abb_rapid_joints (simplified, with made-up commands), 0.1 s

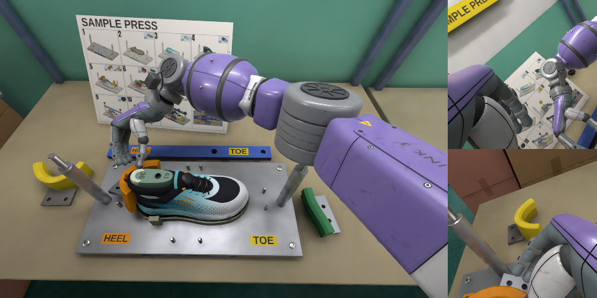R joints 98 -8 -87 46 127 -68 -12, 410 220 105, -78 12 -61, 28 94 -17, 31, tips 13 11 124, 21 57 125, 4 57 125, -13 60 122. L joints 136 111 -86 132 112 -55 -14, 371 313 317, 28 -19 -94, -77 54 -34, 34, tips 16 -8 124, 21 -57 125, 4 -57 125, -13 -60 122. Torso joints 422. Base. Head 0 54. Camera 162 0 493, 58 0 -81, 0 -100 0
T_ROB_R: MoveAbsJ [97.5,-7.6,-87.2,46.5,126.9,-67.9,-11.7], v10, fine, tool0;
T_ROB_R: g_MoveTo 30.8;
T_ROB_R: Set_thumb [13.4,10.9,124.4];
T_ROB_R: Set_index [21.1,56.6,125.4];
T_ROB_R: Set_middle [4.2,56.9,125.1];
T_ROB_R: Set_ring [-12.6,59.9,121.8];
T_ROB_L: MoveAbsJ [135.6,111.1,-85.9,132.0,112.3,-54.9,-14.1], v10, fine, tool0;
T_ROB_L: g_MoveTo 34.1;
T_ROB_L: Set_thumb [16.3,-8.0,124.1];
T_ROB_L: Set_index [20.8,-57.3,125.2];
T_ROB_L: Set_middle [3.7,-57.0,125.2];
T_ROB_L: Set_ring [-12.5,-59.9,121.9];
Set_torso [422.0];
Set_base [0.0,0.0,0.0];
Set_head [0.0,54.4];

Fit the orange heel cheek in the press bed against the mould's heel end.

T_ROB_R: MoveAbsJ [97.1,-7.5,-87.3,46.8,126.6,-67.5,-11.8], v20, fine, tool0;
T_ROB_R: g_MoveTo 30.9;
T_ROB_R: Set_thumb [13.2,10.9,124.4];
T_ROB_R: Set_index [21.1,56.5,125.4];
T_ROB_R: Set_middle [4.1,57.7,125.7];
T_ROB_L: MoveAbsJ [135.6,111.1,-85.9,131.9,112.4,-55.0,-14.3], v10, fine, tool0;
T_ROB_L: g_MoveTo 34.2;
